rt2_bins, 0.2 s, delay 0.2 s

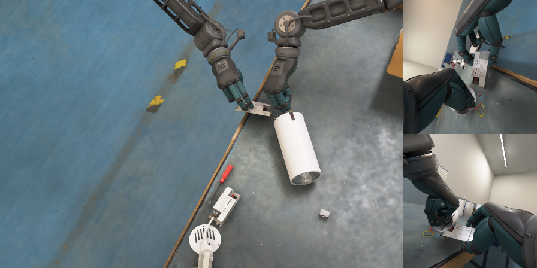R 478 171 42, 35 65 -67, 70 29 65, 34, tips 15 22 124, 24 71 125, 7 71 125, -10 43 56. L 451 271 40, 26 46 -85, -95 28 -14, 0, tips 14 -40 125, 17 -52 126, 6 -44 73, -10 -40 65. Base. Camera 1242 498 1352, -42 -27 -87, -42 90 -8

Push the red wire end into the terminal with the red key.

0 128 128 128 128 128 128 204 128 128 128 128 128 128 128 128 128 128 128 128 128 129 126 120 124 151 255 128 128 128 128 128 128 128 128 128 128 128 128 128 128 128
